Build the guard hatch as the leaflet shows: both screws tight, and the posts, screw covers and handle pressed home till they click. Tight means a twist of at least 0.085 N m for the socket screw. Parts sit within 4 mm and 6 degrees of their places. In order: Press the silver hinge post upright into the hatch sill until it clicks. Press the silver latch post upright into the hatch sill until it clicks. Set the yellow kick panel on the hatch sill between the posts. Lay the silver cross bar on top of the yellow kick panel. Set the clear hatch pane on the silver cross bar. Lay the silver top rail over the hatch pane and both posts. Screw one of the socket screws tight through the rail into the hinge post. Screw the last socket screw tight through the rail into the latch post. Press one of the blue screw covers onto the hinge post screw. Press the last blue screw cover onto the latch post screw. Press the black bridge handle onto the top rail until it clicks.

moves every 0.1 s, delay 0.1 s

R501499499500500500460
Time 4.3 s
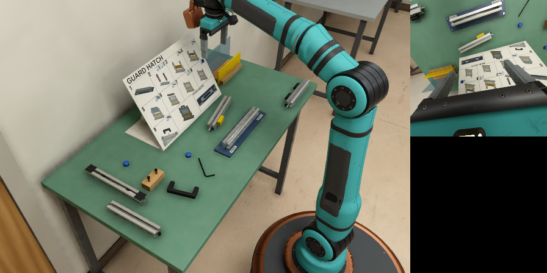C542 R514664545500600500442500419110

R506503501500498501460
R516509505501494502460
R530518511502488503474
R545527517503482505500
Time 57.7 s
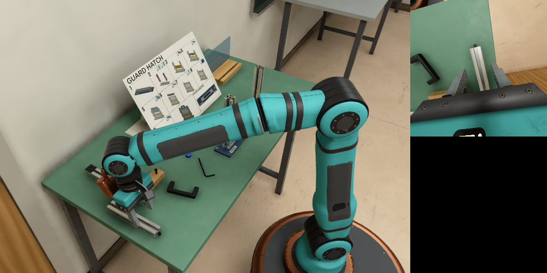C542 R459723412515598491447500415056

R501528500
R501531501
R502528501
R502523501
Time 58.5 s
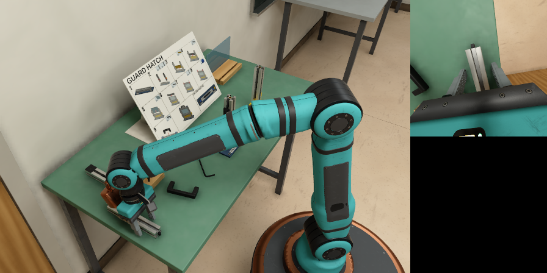C542 R459736412515598491447500415056

R501499500500500501460
R501499500500500500460
R501499500500500500465
hold
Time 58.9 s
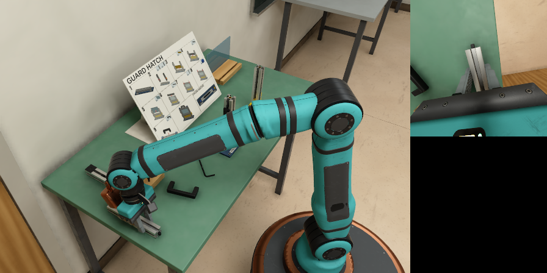C542 R459737412515599491447500415030

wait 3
R501486501
R502472503500501500500
R508455512500505500500
R517446524500511501500
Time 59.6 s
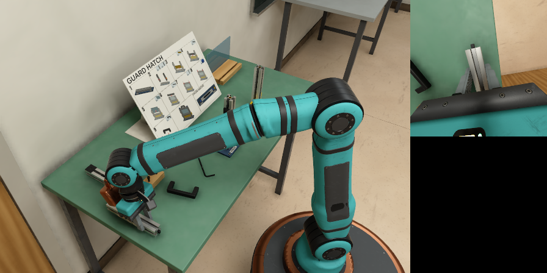C542 R459731412515598491446500416030

R527445541500516501500
R535449554500519500500
R540453563500521500500
R542455567501522500500
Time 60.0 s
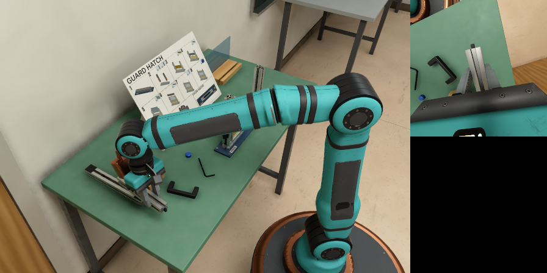C542 R468715426512598487431499427030

R542456568501524500500
R541455569501526500500
R540455570501532499500
R539454570501538500500
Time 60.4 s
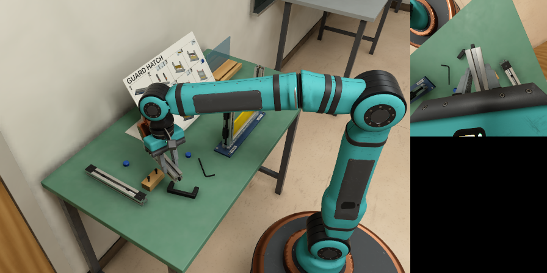C542 R481702447508598485414499449030

R538454570501541499500
R538454570501543500500
R538455571501545500500
R539457572501546500500
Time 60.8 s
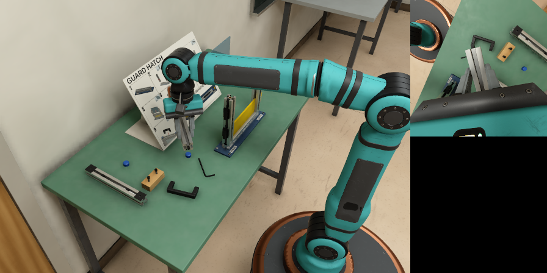C542 R492688468501598482400499491030

R541461573500542499500
R543465574500536499500
R546471575501530499500
R548476575501525499500
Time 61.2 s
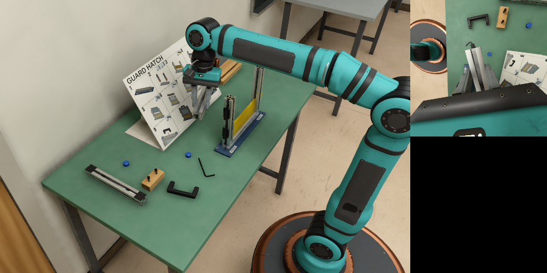C542 R505677490494598483405500532030

R549481573501521500500
R548486568501518499500
R541491558501514499500
R533495544501510499500
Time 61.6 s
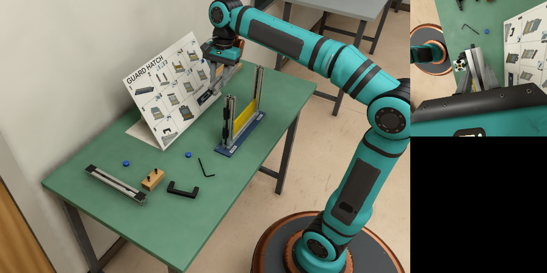C542 R519672511491598484414500551030

R521498528501506499500
hold
R505499506
hold
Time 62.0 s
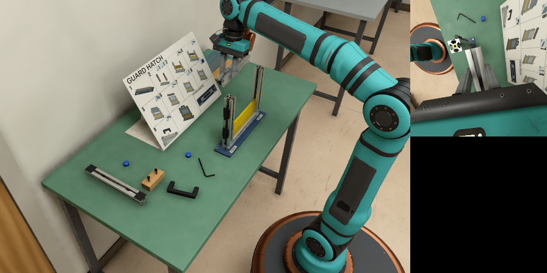C542 R525672518490598485417500555030

hold
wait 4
R500499498
hold
hold
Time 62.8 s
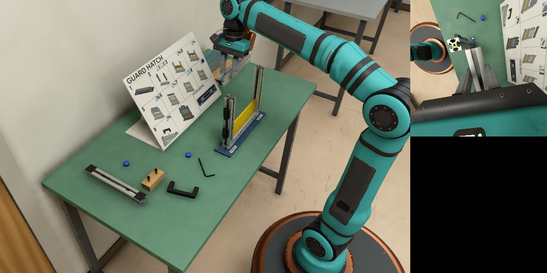C542 R525672518491599486417500555030

hold
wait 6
R509499494501500500500
R517500490502500499500
R525500484503500499500
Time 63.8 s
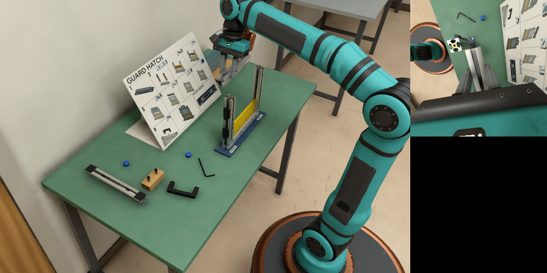C542 R525672518491599486417500555030

R529502482503500498500
R525505484503500498500
R519510489
R510510493
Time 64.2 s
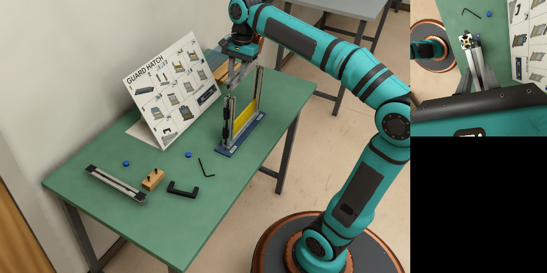C542 R533674513492599489417500555030

R505509496
R501506497
R500503497
R500502497499500501500
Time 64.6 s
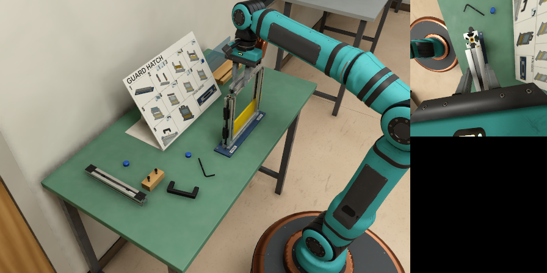C542 R535677511493599489417500555030

R500501498
R501502499498500502500
R501502500
hold
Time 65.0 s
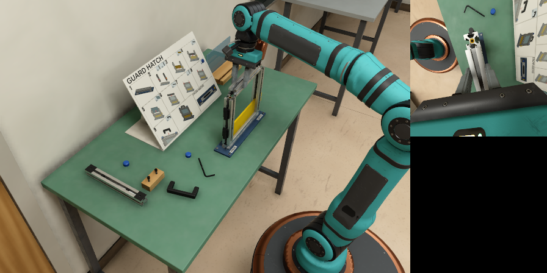C542 R535678511491599488417500555030

hold
R501499499
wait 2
R501500499
R501502499
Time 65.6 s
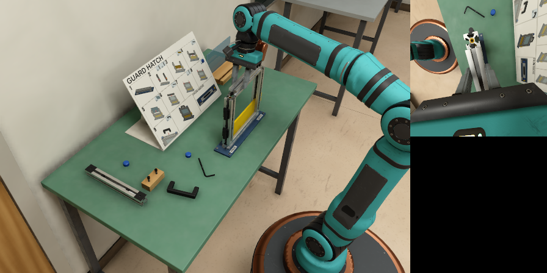C542 R535678511491599487417500555030

R501503499500501500500
R501504499
R501503500
R501502500499500500500
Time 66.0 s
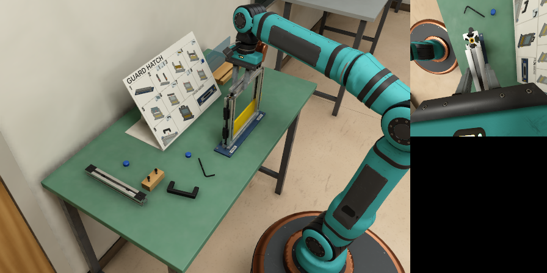C542 R535680511491599487417500556030

hold
hold
hold
hold
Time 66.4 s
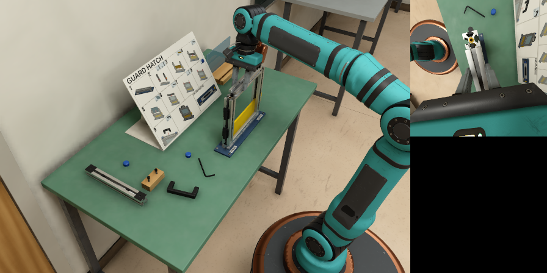C542 R535680511491599486417500556030

R501508499
R501518499
R501532499
R500541499
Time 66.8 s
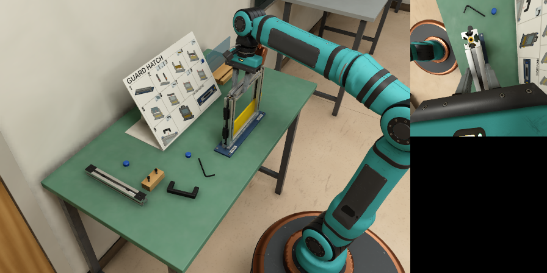C542 R535685511491599486417500556030

R501549499
R501552499
R501550500
R501545500
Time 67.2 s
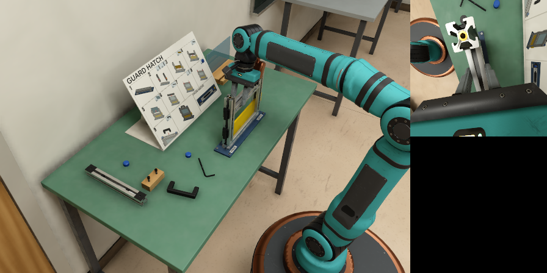C542 R535701511491598485417500556030

R501536500
R501528499
R501521499
R501516499
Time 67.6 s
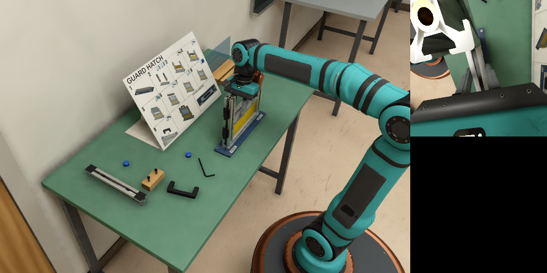C542 R535711511491599486417500556030

R501510499
hold
hold
hold
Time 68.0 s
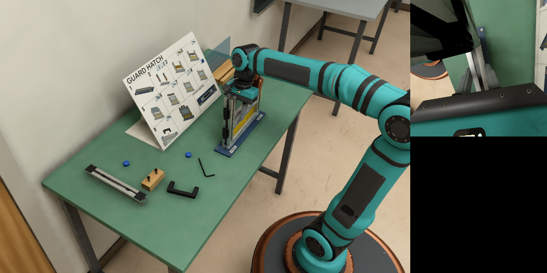C542 R535714511491599486417500555030

R500499500
hold
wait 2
R501499499500500501516
hold
